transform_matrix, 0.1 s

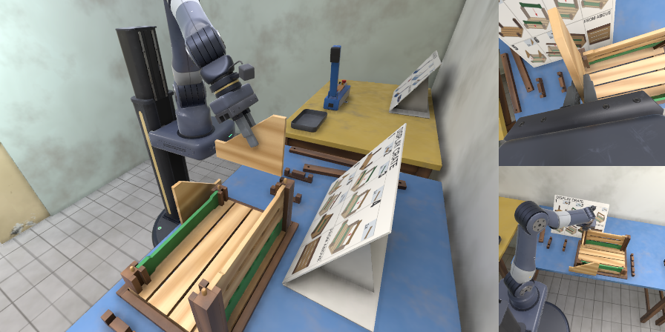R 498 -278 1030, 51 -1 -86, -2 -100 0, 9. Base. Camera 735 -723 1293, -41 72 -56, 88 48 -3
matrix: 0.858 -0.021 0.513 0.498 -0.019 -1.000 -0.008 -0.278 0.513 -0.003 -0.858 1.030; gripper: 0.009
base: 0.000 0.000 0.000

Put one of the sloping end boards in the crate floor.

matrix: 0.858 -0.019 0.513 0.497 -0.018 -1.000 -0.007 -0.278 0.513 -0.003 -0.859 1.026; gripper: 0.000
